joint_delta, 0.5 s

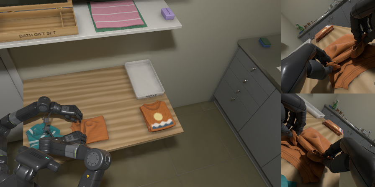R joints 137 -9 -100 103 -111 111 -46, 502 78 48, 37 -11 -92, 81 -44 38, 0, tips 16 44 123, 23 56 125, 5 55 125, -12 51 121, -28 53 109. L joints 82 57 -43 106 96 -58 -10, 585 179 47, 17 -34 -92, -59 71 -38, 1, tips 15 -43 123, 21 -59 126, 4 -57 125, -12 -52 122, -27 -54 109. Torso joints 84. Base. Camera 113 -450 1244, 57 28 -77, 53 -84 9

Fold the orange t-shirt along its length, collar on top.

R478497502501482513504500t503525487i497483493m500492496r500501500l500500500 L484506501505501515490499t503474487i499517493m501508496r500500500l500500500 B500500500
